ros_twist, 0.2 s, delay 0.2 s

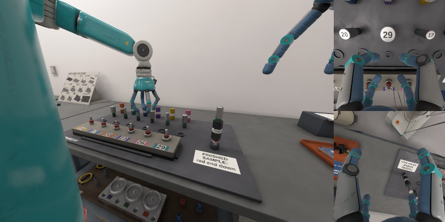R 417 45 1094, 0 0 -100, 0 100 0, 126, tips 0 -73 123, 72 0 123, 0 72 123, -72 0 123. L 357 473 949, -2 -1 -100, 97 -26 -1, 53, tips 0 33 123, 33 0 123, 0 -32 123, -34 0 123. Base. Head 50 18. Camera 137 72 1080, 61 73 -30, 77 -64 0

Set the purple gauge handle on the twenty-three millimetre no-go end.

right_twist: {linear: {x: 0.000, y: 0.000, z: 0.000}, angular: {x: 0.00, y: 0.00, z: 0.00}}
right_gripper: {position: 0.126}
right_thumb: {thumb_x: 0.000, thumb_y: 0.000, thumb_z: 0.000}
right_index: {index_x: 0.000, index_y: 0.000, index_z: 0.000}
right_middle: {middle_x: 0.000, middle_y: 0.000, middle_z: 0.000}
right_ring: {ring_x: 0.000, ring_y: 0.000, ring_z: 0.000}
left_twist: {linear: {x: 0.186, y: 0.103, z: 0.000}, angular: {x: 0.00, y: 0.00, z: 0.00}}
left_gripper: {position: 0.053}
left_thumb: {thumb_x: 0.000, thumb_y: 0.000, thumb_z: 0.000}
left_index: {index_x: 0.000, index_y: 0.000, index_z: 0.000}
left_middle: {middle_x: 0.000, middle_y: 0.000, middle_z: 0.000}
left_ring: {ring_x: 0.000, ring_y: 0.000, ring_z: 0.000}
cmd_vel: {linear: {x: 0.000, y: 0.000}, angular: {z: 0.00}}
head: {pan: 0.00, tilt: 0.00}
